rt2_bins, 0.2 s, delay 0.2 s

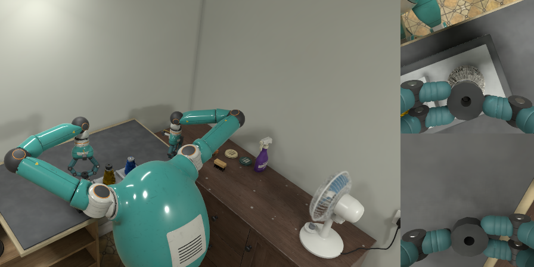R 335 -376 29, 0 0 -100, 43 -90 0, 24, tips 0 -21 129, 12 19 130, -12 20 130. L 320 154 150, -25 11 -96, 41 91 0, 23, tips 0 21 129, 12 -22 131, -12 -18 130. Base. Camera -915 769 1323, 57 -61 -56, -67 -73 11

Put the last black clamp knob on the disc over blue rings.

0 128 158 147 128 127 186 236 128 128 128 128 128 128 128 128 128 128 128 128 128 128 128 238 128 128 128 128 128 128 128 128 128 128 128 128
